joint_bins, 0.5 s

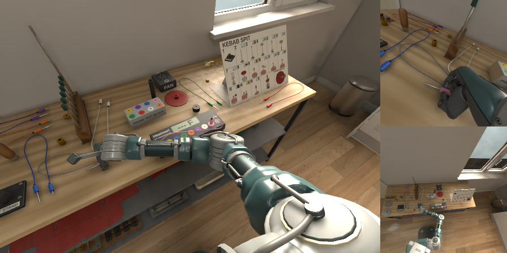R joints 48 21 -68 92 26 -61 71, 572 86 -4, -2 34 -94, 100 4 0, 0, tips 17 35 106, 19 56 108, 6 44 63, -10 42 57, -22 42 51. Torso joints 636. Base. Camera 120 -42 594, 56 -33 -76, -51 -86 0

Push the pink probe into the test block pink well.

132 135 131 138 135 120 125 1 128 128 128 128 128 128 128 128 128 127 129 127 128 128 128 128 128 128 128
